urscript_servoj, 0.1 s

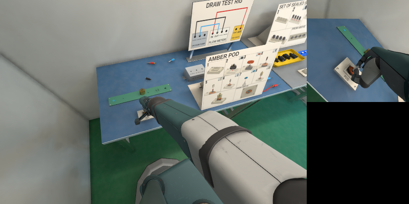R joints -89 15 122 9 1, 53 496 44, -1 -6 -100, 3 100 -6, 2, tips 17 33 107, 18 57 108, 7 44 68. Torso joints 491. Base. Head 64 60. Camera -31 233 625, 22 44 -87, 90 -44 0
servoj([-1.5527, 0.2618, 2.1269, 0.1656, 0.0105])
rq_move(249)
set_thumb([0.017, 0.033, 0.107])
set_index([0.018, 0.057, 0.108])
set_middle([0.007, 0.044, 0.068])
set_torso([0.491])
set_base([0.000, 0.000, 0.0000])
set_head([1.1149, 1.0546])

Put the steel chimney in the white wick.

servoj([-1.5523, 0.2496, 2.1802, 0.0584, 0.0088])
rq_move(255)
set_thumb([0.018, 0.035, 0.106])
set_index([0.018, 0.055, 0.107])
set_middle([0.007, 0.044, 0.069])
set_base([0.000, 0.000, 0.0002])
set_head([1.1129, 1.0543])
